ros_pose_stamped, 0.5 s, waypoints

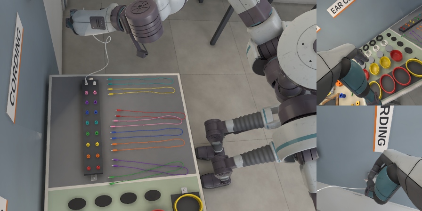R 837 -197 410, 20 -81 -54, 97 24 0, 0, tips 24 47 134, 27 68 135, 9 55 79. L 434 518 253, 0 0 -100, -100 0 0, 119, tips 21 14 152, 30 -130 154, 6 -130 154. Base. Camera 805 437 1068, -22 -44 -87, -98 11 19
right_pose: {position: {x: 0.8367, y: -0.1971, z: 0.4098}, orientation: {x: 0.542, y: 0.692, z: -0.294, w: 0.376}}
right_gripper: {position: 0.0000}
right_thumb: {thumb_x: 0.0239, thumb_y: 0.0468, thumb_z: 0.1336}
right_index: {index_x: 0.0274, index_y: 0.0680, index_z: 0.1353}
right_middle: {middle_x: 0.0090, middle_y: 0.0554, middle_z: 0.0789}
left_pose: {position: {x: 0.4343, y: 0.5179, z: 0.2527}, orientation: {x: -0.707, y: 0.707, z: -0.001, w: 0.000}}
left_gripper: {position: 0.1190}
left_thumb: {thumb_x: 0.0214, thumb_y: 0.0136, thumb_z: 0.1519}
left_index: {index_x: 0.0299, index_y: -0.1296, index_z: 0.1536}
left_middle: {middle_x: 0.0058, middle_y: -0.1301, middle_z: 0.1545}
base: {forward: 0.0000, left: 0.0000, turn_left: 0.000}

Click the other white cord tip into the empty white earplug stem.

right_pose: {position: {x: 0.9028, y: -0.2348, z: 0.3398}, orientation: {x: 0.443, y: 0.702, z: -0.300, w: 0.470}}
right_thumb: {thumb_x: 0.0250, thumb_y: 0.0548, thumb_z: 0.1295}
right_index: {index_x: 0.0287, index_y: 0.0610, index_z: 0.1313}
right_middle: {middle_x: 0.0090, middle_y: 0.0552, middle_z: 0.0792}
left_pose: {position: {x: 0.4351, y: 0.5178, z: 0.2534}, orientation: {x: -0.707, y: 0.707, z: 0.000, w: 0.000}}
base: {forward: -0.0003, left: -0.0004, turn_left: 0.000}
